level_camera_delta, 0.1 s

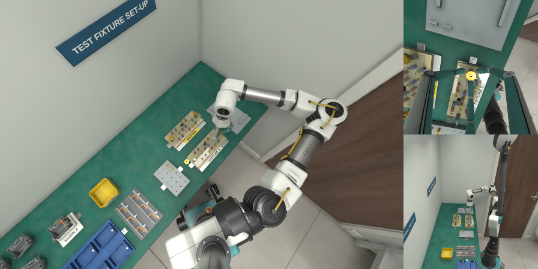R 86 878 348, 0 100 0, 55 0 -83, 33, tips 0 -23 199, 20 11 199, -20 11 199. Base. Camera 939, 0 93 36, 100 0 0

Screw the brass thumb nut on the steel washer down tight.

R500501500500499500499t500500501i500500500m500500500 B500500500
